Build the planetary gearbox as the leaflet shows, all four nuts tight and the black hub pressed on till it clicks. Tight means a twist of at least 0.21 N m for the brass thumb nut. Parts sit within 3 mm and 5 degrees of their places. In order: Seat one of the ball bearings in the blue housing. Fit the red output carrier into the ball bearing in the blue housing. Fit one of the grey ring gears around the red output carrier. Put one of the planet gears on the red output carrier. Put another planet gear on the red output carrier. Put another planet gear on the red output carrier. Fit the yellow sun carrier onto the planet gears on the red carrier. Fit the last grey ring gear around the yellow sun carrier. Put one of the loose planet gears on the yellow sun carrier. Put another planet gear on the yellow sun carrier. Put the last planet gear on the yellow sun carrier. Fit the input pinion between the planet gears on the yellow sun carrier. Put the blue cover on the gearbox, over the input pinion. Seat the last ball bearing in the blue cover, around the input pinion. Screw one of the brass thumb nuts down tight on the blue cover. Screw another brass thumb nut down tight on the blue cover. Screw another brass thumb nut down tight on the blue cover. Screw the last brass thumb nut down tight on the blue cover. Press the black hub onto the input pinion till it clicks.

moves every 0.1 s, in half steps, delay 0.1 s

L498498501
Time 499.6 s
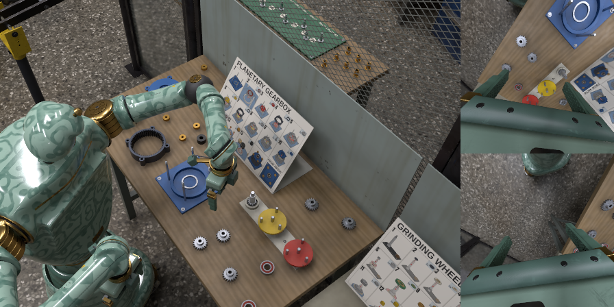C553 R429822380501600500542500591110e377778331 L491819456501600500542500591110e472779525

R498494501 L498492501e495484503
R497478502e492472505 L498478501e490460504
R497462502499500498500e488452508 L496462500499500498500e484442501
R497450502e488442510 L496450500e481434500
R498444501e486438511 L498442501e480430498
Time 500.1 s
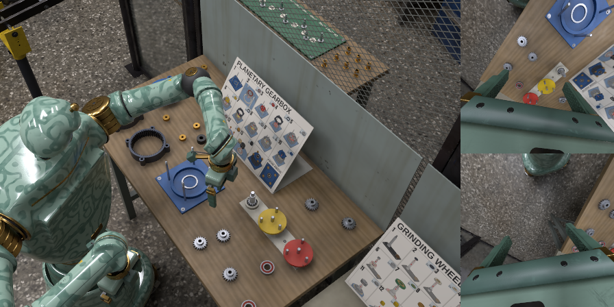C553 R429815380501600499542500591110e376772332 L490812456501600499542500591110e470771526

R497454499e489450509 L498454501e485444498
R499462498e491456508 L500462500e489454498
R502460499e492452510 L502460499e488450496
R500464500e494454509 L501464502e488454496
R500474500e494462506 L500474500500500500500e491462496
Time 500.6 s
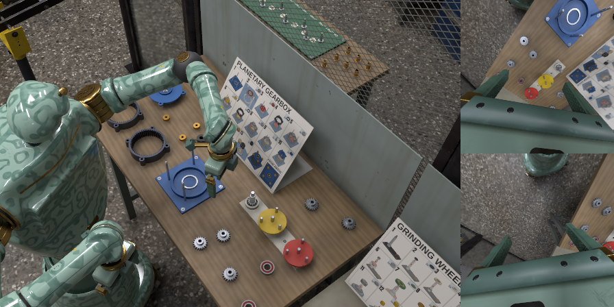C553 R429803380501600499542500591110e373757335 L490800456501600499542500591110e466755525

Re498480504 L500492500e496480498
R502498499501500502500
R500500500
L500496500500500500500
hold
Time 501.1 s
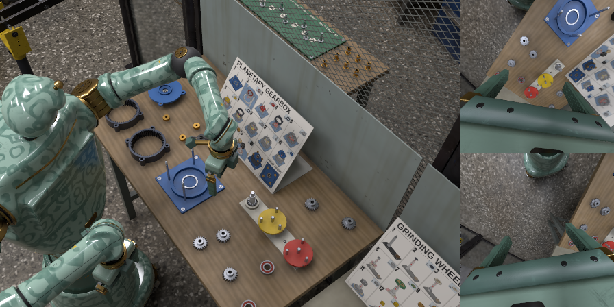C553 R429801380500600500542500591110e372752336 L491799456501600499542500591110e465750524

hold
R499500503502500499500
R501500509504500500500
R499502517509502499500e499502498
R499502524513502499500e499502498
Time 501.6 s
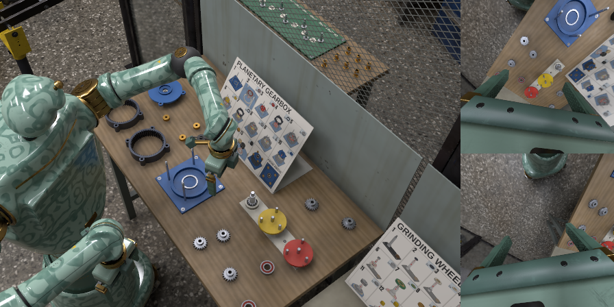C553 R429801381501600502542498591110e372752335 L491798456501600499542500591110e465750524

R498502530521502499500e494508494
R500502538526504500500e494508494
R501502547531506500500e497512495
R501496554536510501500e492516491
R503488560542514502500e492518491
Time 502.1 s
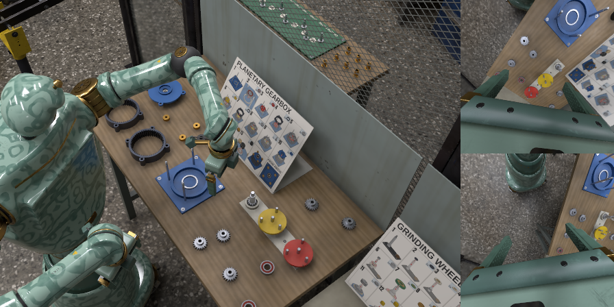C553 R429802392501597525546477586110e371754334 L491798456501600499542500591110e465749524

R504482566546516502500e489516490
R508472568552520503500e490516492
R512460568556526507500e488524489
R519448564560530509500e488524489
R528436558564536511500e485522488
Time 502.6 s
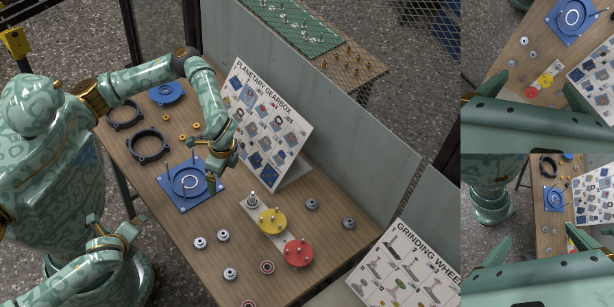C553 R432795410507575566562445556110e369759332 L491798456501600499542500591110e465749524

R536426546569542515500e484522489
R549420528573548522500e484526489
R559418507572552528500e484530489
R569422485574556534500e481528489
R576430459576560537500e479528490
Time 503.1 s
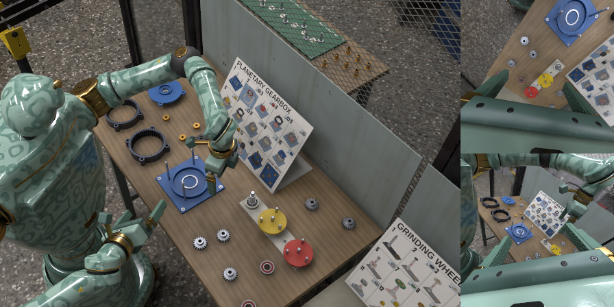C553 R445774418534525591583446484110e366765330 L491798456501600499542500591110e465749524

R581448434575562543500e480528491
R583472411573564548500e480530491
R580500395571566552500e477530491
R571528381570566557500
R554558376566564562500
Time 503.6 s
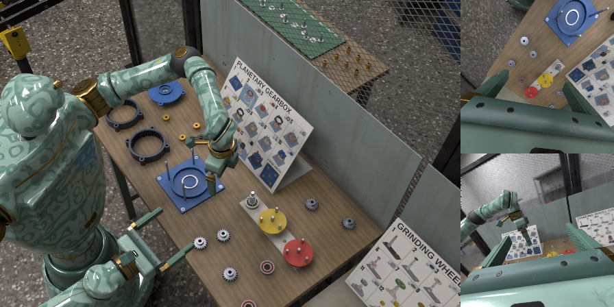C553 R467766396578496562562517423110e361771327 L491798456501600499542500591110e465749524

R534586374562564565500e474524493
R513608378559564567500e478526495
R488620389552562567500e475522494
R463626398546560568500e476518496
R440630410541558569500e473514496
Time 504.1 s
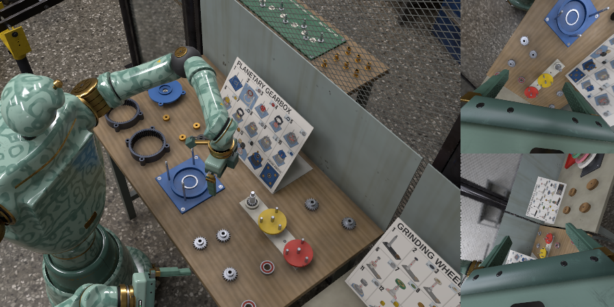C553 R471793363594531513484576437110e354777326 L491798456501600499542500591110e465749524

R424622425536552567500e480510498
R410610437530546566500e477508498
R400592447524540563500e477506498
R395578458519536559500e477506498
R397560468516530554500e480504498
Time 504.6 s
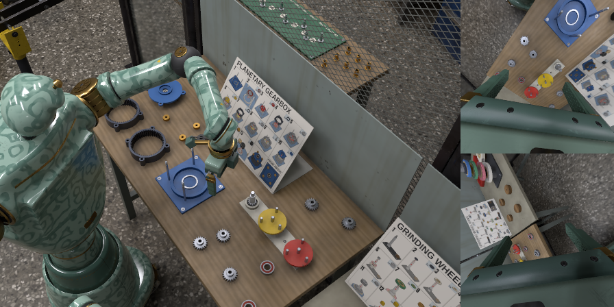C553 R448823345561579494422559480110e347780325 L491798456501600499542500591110e465749524

R400546474512524549500e480500498
R409532480511520543500e481504500
R414522484510516541500e484504501
R421516488509512537500e486500500
R433510491508508531500e486500500
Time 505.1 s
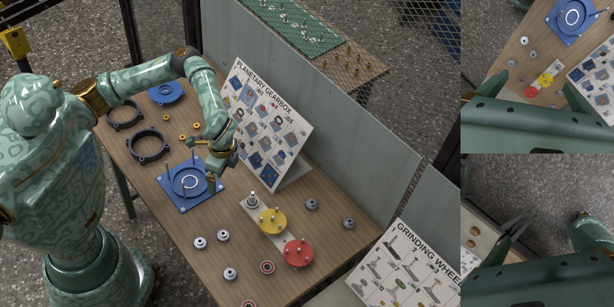C553 R423834339522597496403522503110e341781325 L491798456501600499542500591110e465749524

R444506493504506526500e488502500
R452502495504504521500
R463500498504504517500
R475500497503502512500
R485500498503500508500
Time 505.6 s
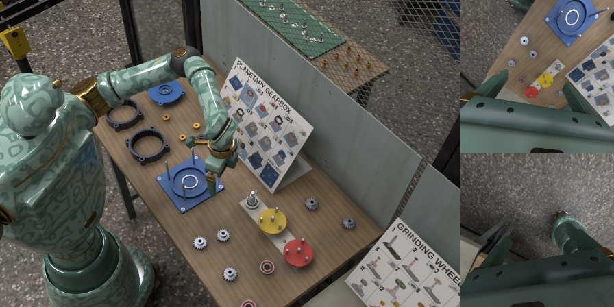C553 R410835337503600499400503509110e337781325 L491798456501600499542500591110e465749524

R493500500500500504500
hold
R498498501
hold
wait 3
B501499505
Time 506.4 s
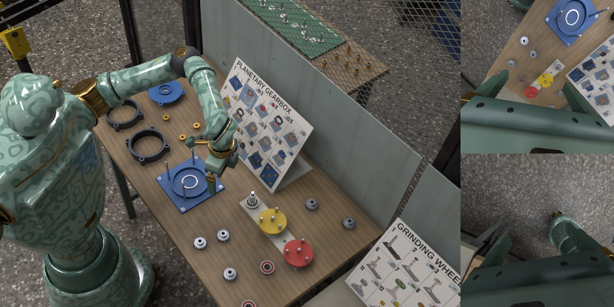C553 R408835337500600500400500509110e337781325 L491798456501600499542500591110e465749524

B502496513
B504494521
B506492529
B507489537
B508487545
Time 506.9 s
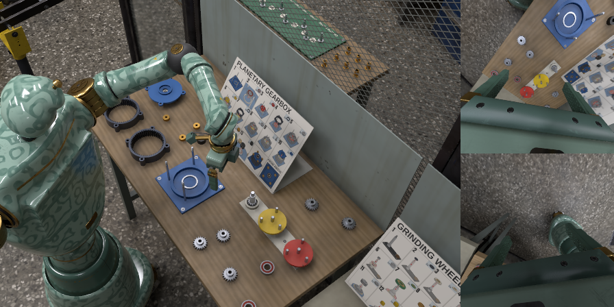C553 R417835338500600500400500503110e346781321 L491798462501600499537500593110e461749528

B509485552
B511484558
B512482564
B513480569
B514480572
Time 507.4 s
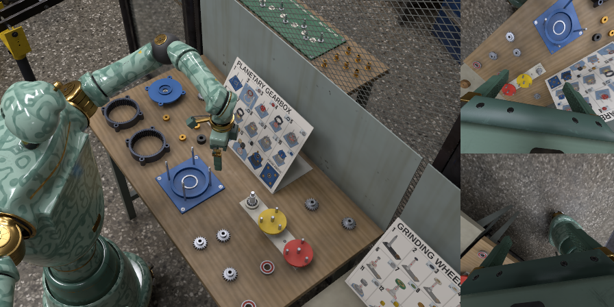C553 R444835344500600500402500482110e378781313 L491798481501600500516500599110e447749539

B515479576
B515478577
B516477581
B516478580
B516478581
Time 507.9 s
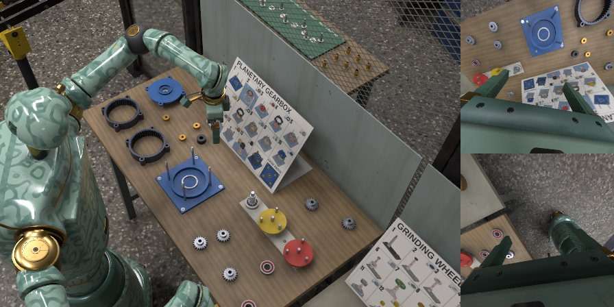C553 R478835362500600500411500454110e425781313 L483798506501600500487500599110e425749550

B515478580
B515478578
B514479573
B513480569
B513482565
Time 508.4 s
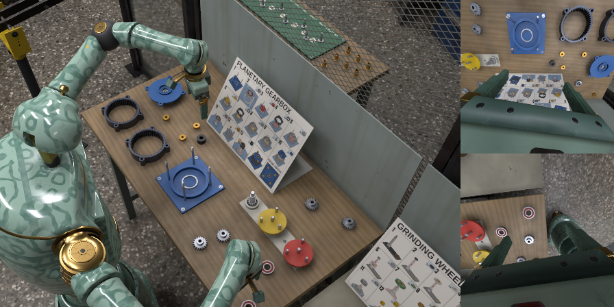C553 R507835390500600500429500429110e470781327 L468798529501600500458500591110e399749553

B512483560
B510485554
B509487547
B507489539
B505491531
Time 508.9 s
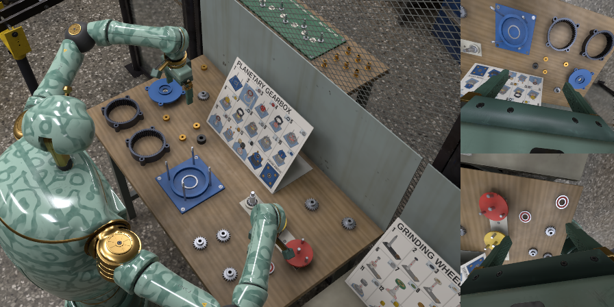C553 R522835415500600500447500415110e500781346 L453798543501600500439500579110e381749551

B504493523
B503495516
hold
hold
hold
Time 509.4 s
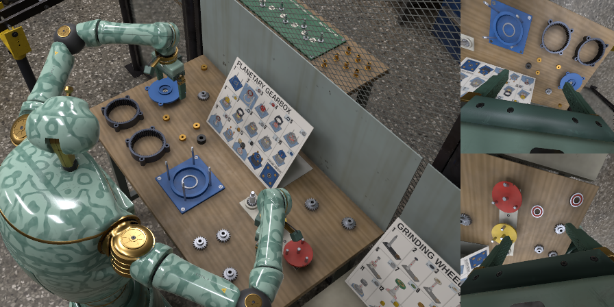C553 R526835425500600500453500412110e509781354 L447798546501600500433500574110e375749549

hold
hold
R499510498 L492506505500502500500
R501524497500500500460 L477516512500504500470
R500546496500500500460 L460532523500510500500
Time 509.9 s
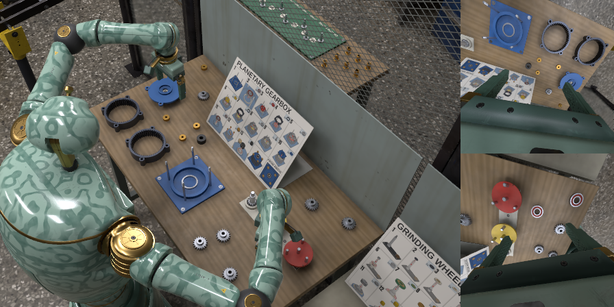C553 R525836424500600500453500412110e509781354 L447799547501600500433500575110e374750549

R501566494500500500462 L444546535500514500500
R503578493 L434556542500516500500
R502582492 L426564545500516500500
R500570493 L426568545500516500500
R500554493 L428568543501516502500
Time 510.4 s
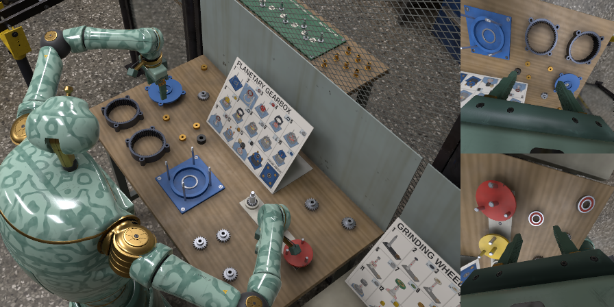C553 R526855423499600499453499412063e508787354 L431812557501600500444500583080e358760554

R501538494 L426572545501518502500
R501522497502500499500 L428574543500518500500
R499510498 L430574542500516500500
L431574541501516502500
L433576540501516502500
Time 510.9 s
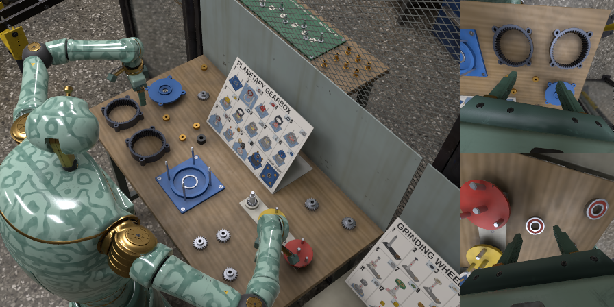C553 R526864422500600500453500412063e508790354 L412833569501600500458500591080e341773553

L435576539500514500500
L437576538500514500500
L440572536500514500500
L450560529502512499500
L463546524502508499500
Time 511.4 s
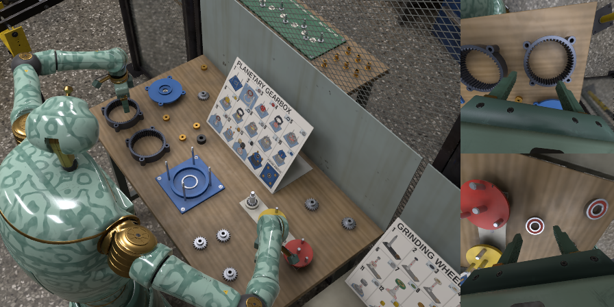C553 R526864422500600500453500412063e508790354 L394854580500600500472500596080e331780550

L475530516500506500500
L484518508
L492508503
hold
hold
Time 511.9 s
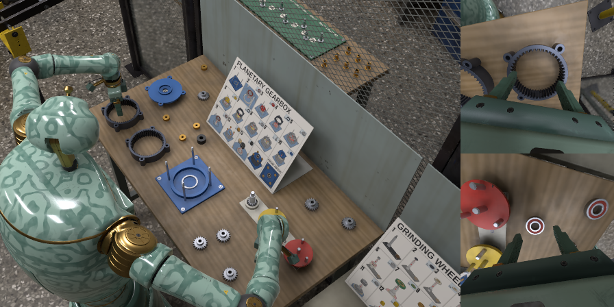C553 R526864422500600500453500412063e508790354 L388862584500600500476500597080e329782550

hold
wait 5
R499510503
R500524504499500498500
R502538503501500497500
R502546503
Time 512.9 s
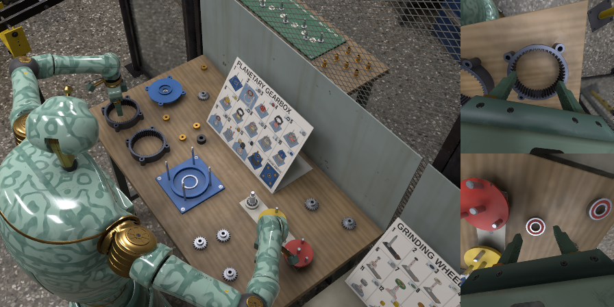C553 R526867423500600500453500412063e508792355 L388862584500600500476500597080e329782550

R502536503
R500522500
R500510500
hold
hold
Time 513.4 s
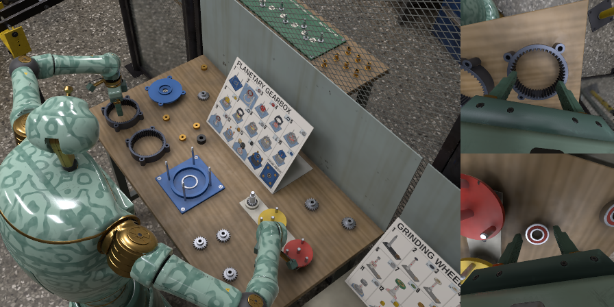C553 R527875423501600500453501412063e508795357 L388862584500600500476500597080e329782550

R499498498499500498472
hold
hold
hold
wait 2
R500488500
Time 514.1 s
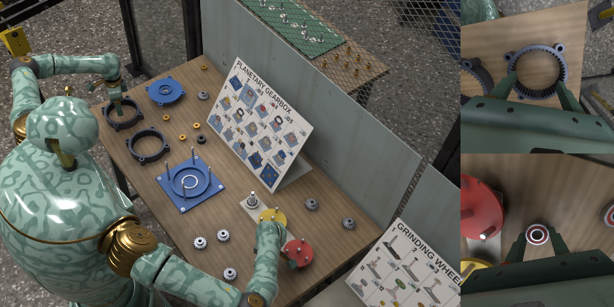C553 R527875423502600500453501412046e508795358 L388862584500600500476500597080e329782550

R497476502
R490472511500502500500
R484472520500504500500
R476474529500504500500
R470478535500506500500
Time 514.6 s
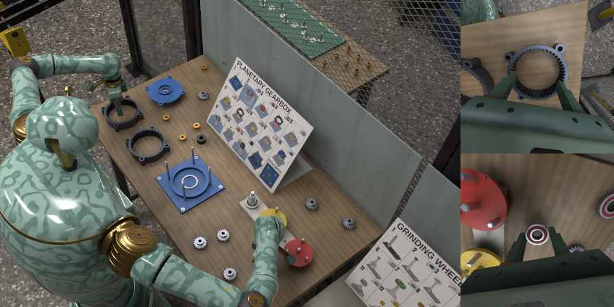C553 R525870425502600500452501412046e509794358 L388862584500600500476500597080e329782550

R458476550500508500500
R445470566501510502500e516500551
R439466575500510500500e519498566
R438466577500510500500
R435468580500512500500
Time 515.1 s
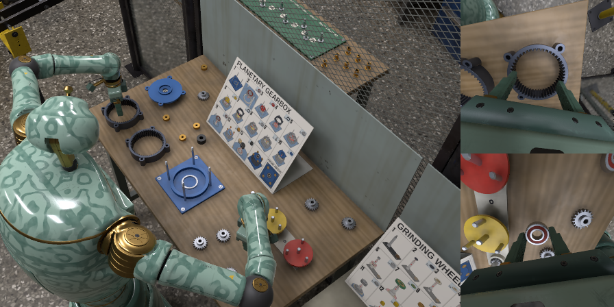C553 R512862441502600500445501416046e512794370 L388862584500600500476500597080e329782550

R435466580500512500500
R435466580501512502500
R433466578501512502500
R433464578500512500500
R435464580500512500500
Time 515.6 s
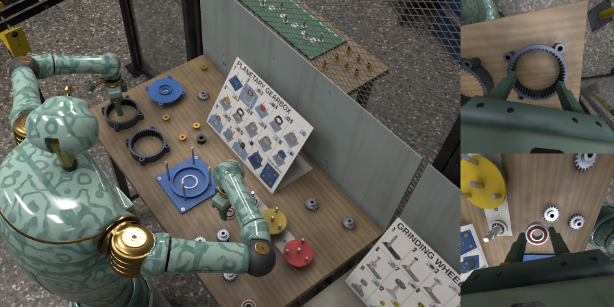C553 R494854463501600500436501423046e514793394 L388862584500600500476500597080e329782550

R436466579500512500500
R433466578503512501500
R435470577503512501500
R437476576502512499500
R443496567500510500500
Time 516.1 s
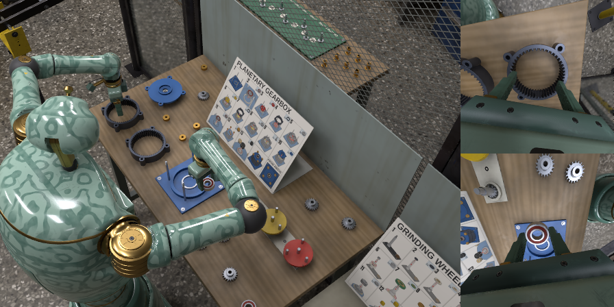C553 R476845485501600500427501432046e508786421 L388862584500600500476500597080e329782550

R451522557501508502500
R461552546503508501500
R470570535
R477570527503504501500
R482560521
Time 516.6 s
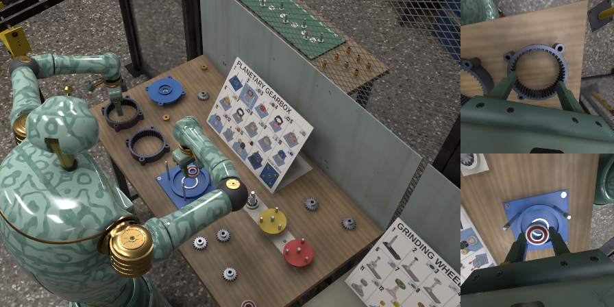C553 R464853501501600500422501438046e497791437 L388862584500600500476500597080e329782550

R488550515502502499500
R490542511
R494532506
R498522501
R501510497
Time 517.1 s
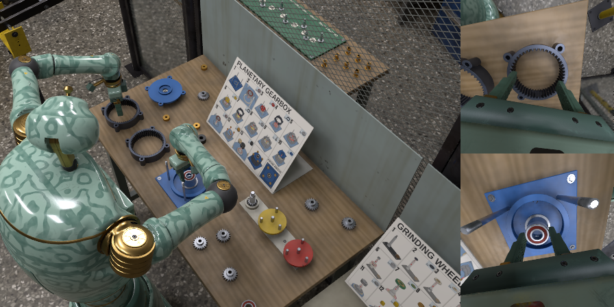C553 R460867505501600500421501439046e490800441 L388862584500600500476500597080e329782550

R501502497500502500500
hold
hold
hold
R501506497
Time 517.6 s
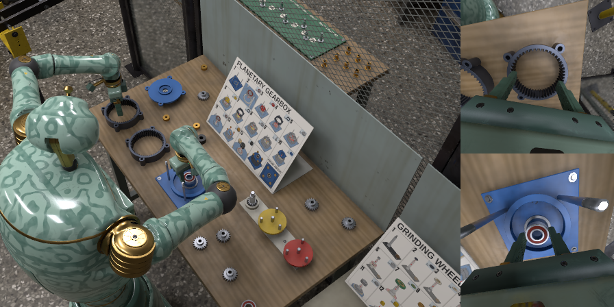C553 R460868505501600500420501440046e490801440 L388862584500600500476500597080e329782550

R500514496501500502500
R500516496
R501514497
R500512500
R500510500
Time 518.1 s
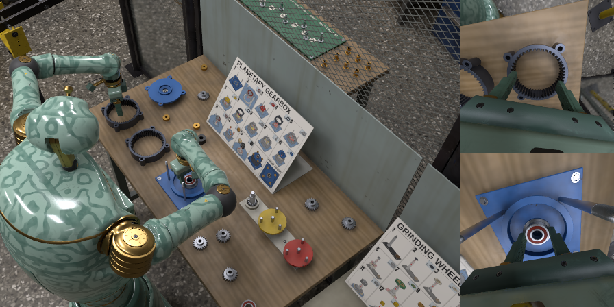C553 R460872504501600501420501440046e490803440 L388862584500600500476500597080e329782550

R499506498
hold
hold
R499502498500500500514
R499502498500500500509
hold
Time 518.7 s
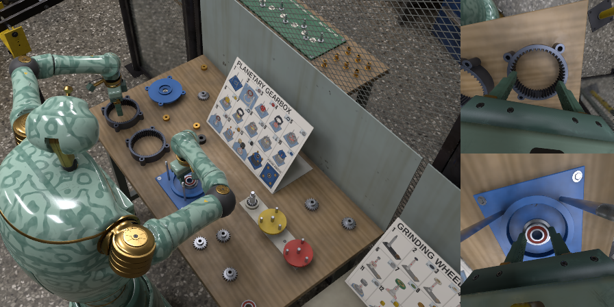C553 R460873504501600500420501440051e489804440 L388862584500600500476500597080e329782550

hold
R500494500
R500482500
R502464496
R506446494
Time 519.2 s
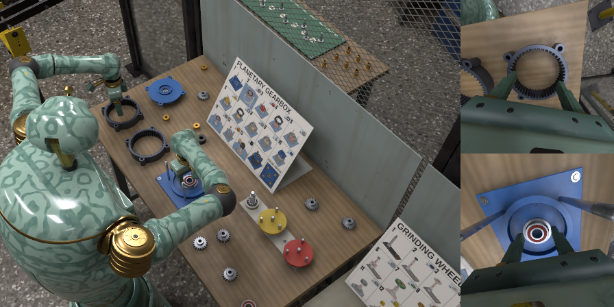C553 R460871504501600501420501440055e490803440 L388862584500600500476500597080e329782550

R512430492500500500471
R516418488
R523414483
R528416477
R537432469
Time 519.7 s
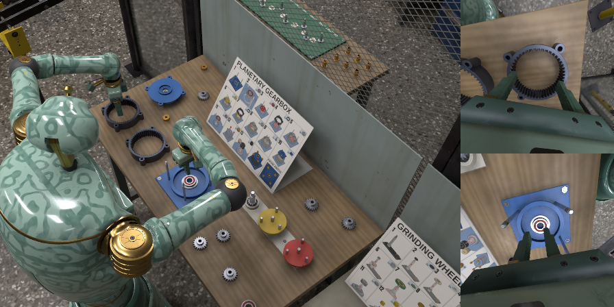C553 R465850501501600501420501440026e497791437 L388862584500600500476500597080e329782550

R552460459
R568482447
R577498439e543508425
R581508437
R581516437
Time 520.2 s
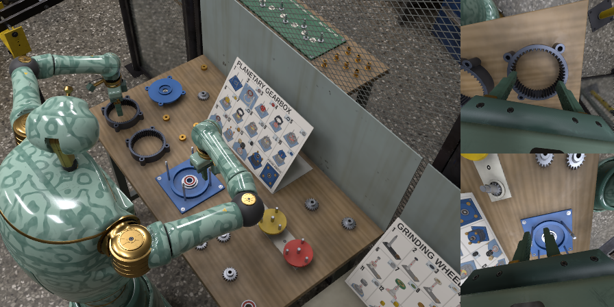C553 R482843488501600501420501440026e508785422 L388862584500600500476500597080e329783550

R582518436
R582516436
R581516434
R580518435
R579516438
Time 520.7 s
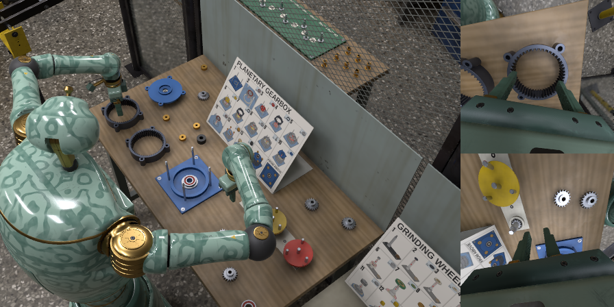C553 R504847470500600501420501440026e515788400 L388862584500600500476500597080e329783550

R581516437
R582516436
R581516437
R581516437
R581516437
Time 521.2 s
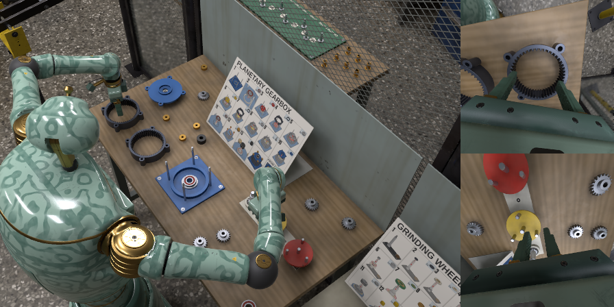C553 R527852452500600501420501440026e515790382 L388862584500600500476500597080e329783550

R578516436
R574514441
R565514449
R554510458
R537506469
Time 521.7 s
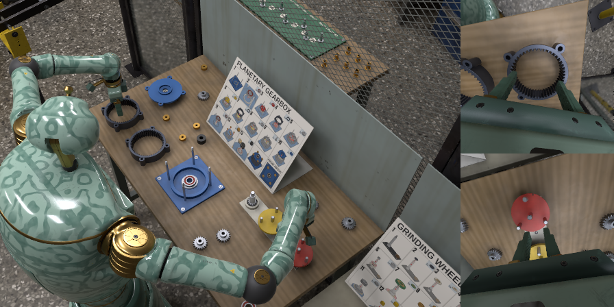C553 R547856437500600501420501440026e514791373 L388862584500600500476500597080e329783550

R523504481
R512502490
hold
hold
hold
hold
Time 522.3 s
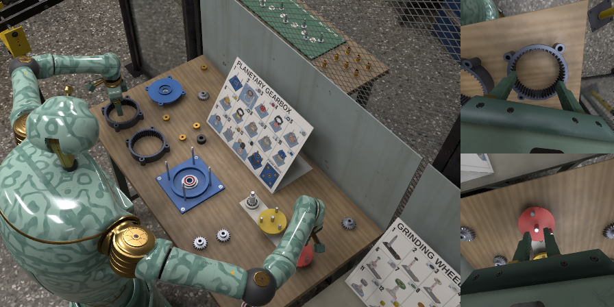C553 R552857433501600500420501440026e513792372 L388862584500600500476500597080e329783550

hold
R499506503
R499516503
R499528503502500499500
R499536503
R499536503
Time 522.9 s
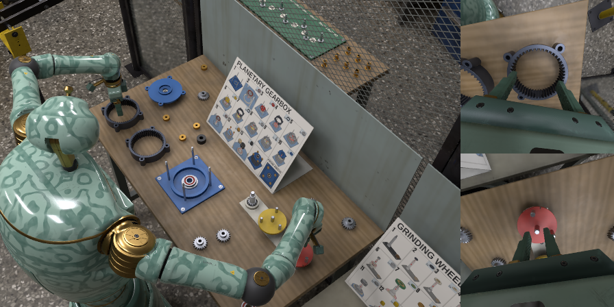C553 R552862433501600501420501440026e513793373 L388862584500600500476500597080e329783550

R498530501
R498522501
R499514498
R499506498
hold
